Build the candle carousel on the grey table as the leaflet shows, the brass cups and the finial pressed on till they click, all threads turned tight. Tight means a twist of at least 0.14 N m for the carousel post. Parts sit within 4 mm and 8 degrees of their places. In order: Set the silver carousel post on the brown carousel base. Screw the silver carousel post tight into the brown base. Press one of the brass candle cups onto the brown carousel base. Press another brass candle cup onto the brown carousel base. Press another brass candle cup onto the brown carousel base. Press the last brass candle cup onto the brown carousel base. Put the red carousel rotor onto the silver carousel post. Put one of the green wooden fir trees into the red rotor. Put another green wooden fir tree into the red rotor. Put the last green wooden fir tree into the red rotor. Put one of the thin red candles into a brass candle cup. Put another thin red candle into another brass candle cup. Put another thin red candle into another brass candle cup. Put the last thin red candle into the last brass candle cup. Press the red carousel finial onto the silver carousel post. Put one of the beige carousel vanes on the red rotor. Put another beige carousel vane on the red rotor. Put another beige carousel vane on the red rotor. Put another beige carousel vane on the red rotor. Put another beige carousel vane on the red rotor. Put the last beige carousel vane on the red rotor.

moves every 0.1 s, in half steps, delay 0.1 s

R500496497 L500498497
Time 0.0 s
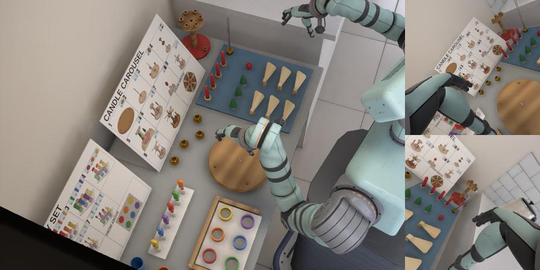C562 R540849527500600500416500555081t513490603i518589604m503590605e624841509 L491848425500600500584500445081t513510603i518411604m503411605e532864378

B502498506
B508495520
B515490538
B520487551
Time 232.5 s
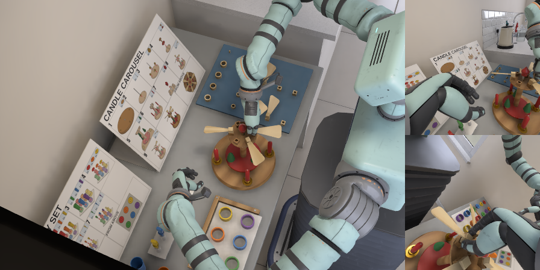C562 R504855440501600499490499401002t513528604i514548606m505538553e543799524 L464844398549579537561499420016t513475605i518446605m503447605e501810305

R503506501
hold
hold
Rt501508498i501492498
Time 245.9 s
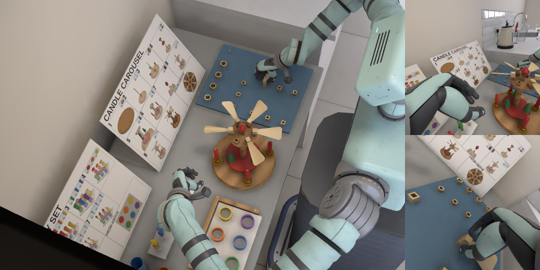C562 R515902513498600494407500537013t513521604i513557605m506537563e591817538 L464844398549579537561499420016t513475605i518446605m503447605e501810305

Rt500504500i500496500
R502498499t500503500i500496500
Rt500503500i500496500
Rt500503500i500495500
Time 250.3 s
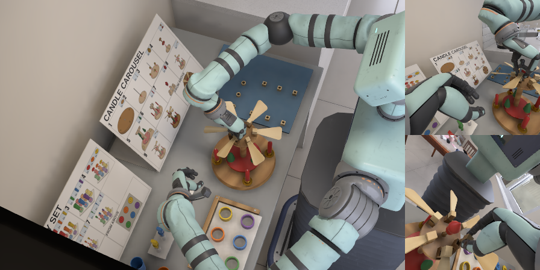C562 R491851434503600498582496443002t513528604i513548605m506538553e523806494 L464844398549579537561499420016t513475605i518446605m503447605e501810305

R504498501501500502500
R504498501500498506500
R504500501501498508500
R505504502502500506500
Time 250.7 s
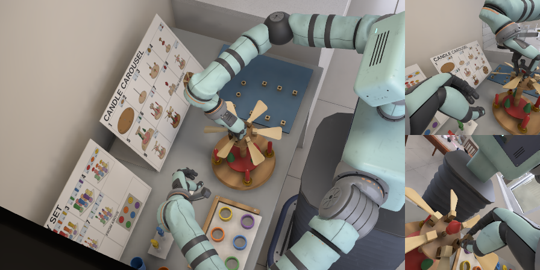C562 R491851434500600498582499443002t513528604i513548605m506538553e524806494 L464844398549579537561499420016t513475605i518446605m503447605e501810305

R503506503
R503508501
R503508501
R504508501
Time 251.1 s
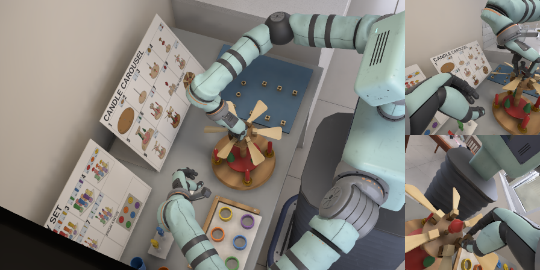C562 R491854434499600499582500443002t513528604i513548605m506538553e524807494 L464844398549579537561499420016t513475605i518446605m503447605e501810305

R504506501
R503506501
R503508501
hold
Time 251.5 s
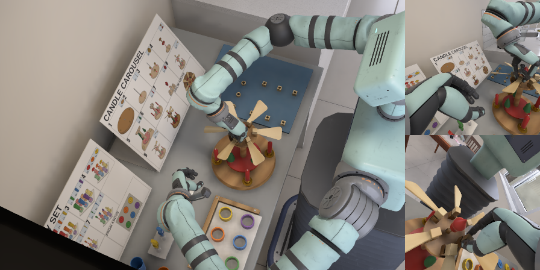C562 R491856434499600499582500443002t513528604i513548605m506538553e524809494 L464844398549579537561499420016t513475605i518446605m503447605e501810305

hold
hold
R501498504500506500500
R499498504500514500500
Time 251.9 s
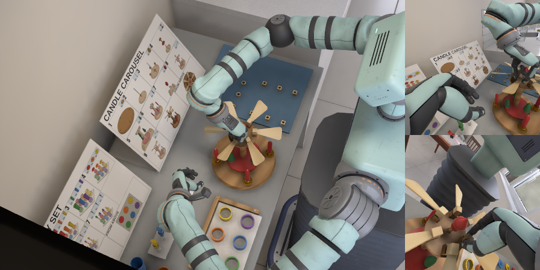C562 R491856434499600499582500442002t513529604i513548605m506538553e524809494 L464844398549579537561499420016t513475605i518446605m503447605e501810305

hold
Rt501507498i501493498
Rt500502499i500498499
Rt500499500i500501500
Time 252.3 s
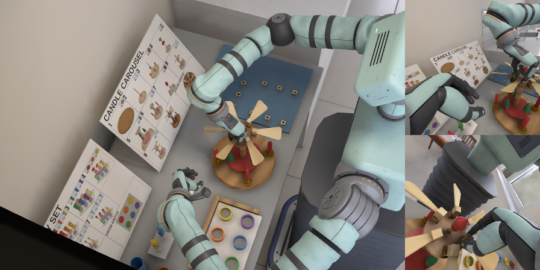C562 R491856435499600499578500438002t513528604i513549605m506538553e525809495 L464844398549579537561499420016t513475605i518446605m503447605e501810305

Rt500499500i500501500
Rt500498500i500502500
R503498501t500497500i500502500
Rt500496500i499504500
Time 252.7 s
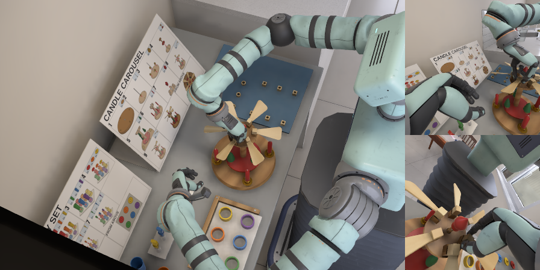C562 R491856435499600499579500438006t513526604i513551605m506538553e525809495 L464844398549579537561499420016t513475605i518446605m503447605e501810305

Rt500498500
Rt500499500i500503500m500500503
Rm500499505
R503494501m500499503
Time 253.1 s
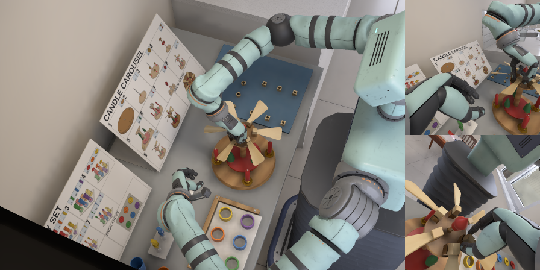C562 R491856435499600499579500438010t513524604i513555605m506538554e525809495 L464844398549579537561499420016t513475605i518446605m503447605e501810305

R503478501t500499500m500499505
R505460502m500500505
R512448510
R523442524t500497500i500503500
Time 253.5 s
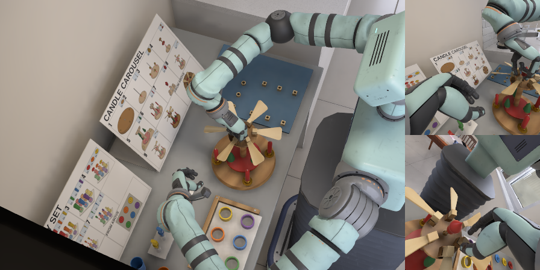C562 R492849435499600499579501438010t513523604i513555605m506537561e525805497 L464844398549579537561499420016t513475605i518446605m503447605e501810305

R545446543t500492500i500508500m499500501
R563454563t500488500i500512500
R565474570m500500501
R560492566499500498500
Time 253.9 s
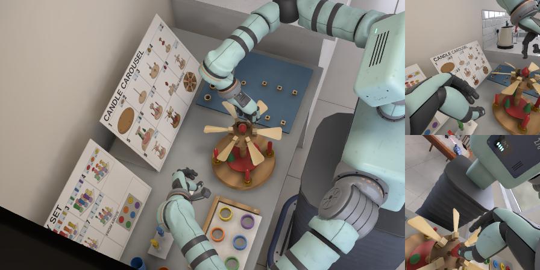C562 R503840447498600499578501438026t512513604i513566606m505537562e532800513 L464844398549579537561499420016t513475605i518446605m503447605e501810305

R544502552
R527506535
R515504518
hold
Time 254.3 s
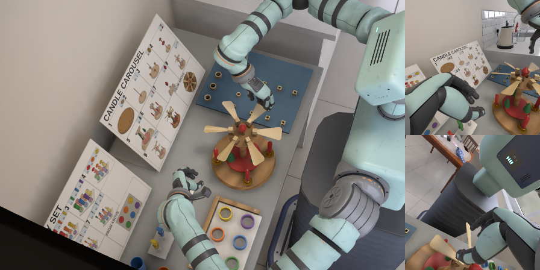C562 R509841455498600499578501438029t512511604i513568605m505537562e538801520 L464844398549579537561499420016t513475605i518446605m503447605e501810305

hold
hold
hold
hold
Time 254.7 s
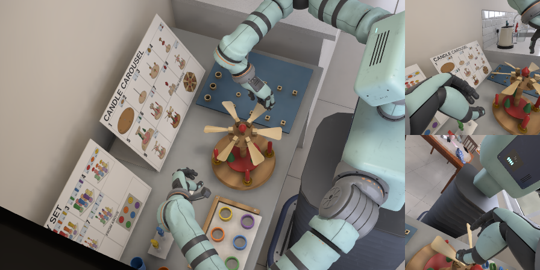C562 R509841455499600499578500438029t512511604i513568605m505537562e539801520 L464844398549579537561499420016t513475605i518446605m503447605e501810305

hold
hold
hold
hold
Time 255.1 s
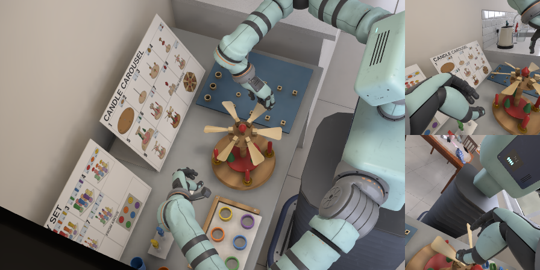C562 R509841455499600499578500438029t512511604i513568605m505537562e539801520 L464844398549579537561499420016t513475605i518446605m503447605e501810305

hold
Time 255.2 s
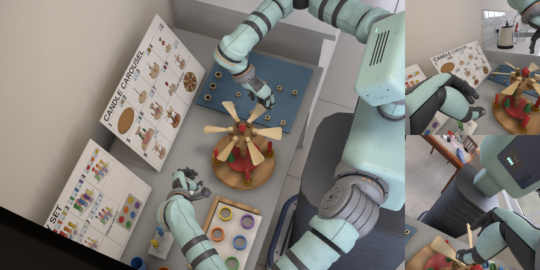C562 R509841455499600499578500438029t512511604i513568605m505537562e539801520 L464844398549579537561499420016t513475605i518446605m503447605e501810305

hold
R503498501
done
